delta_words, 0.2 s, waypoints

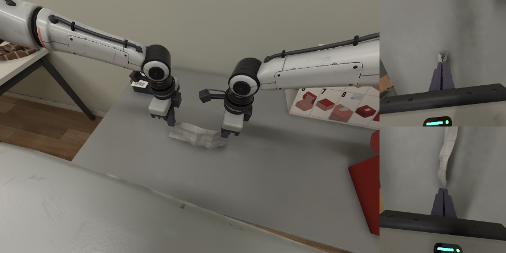R 125 460 291, 3 99 10, 25 -10 96, 2. L -69 460 342, 2 100 9, 26 -10 96, 2. Base. Head 18 55. Camera 575, 0 82 57, 100 0 0

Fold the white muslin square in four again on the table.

R right 1 up 16 away 5 tipaway 1 close 2 L right 1 up 16 away 5 tipaway 1 tipright 1 close 1 B500500500
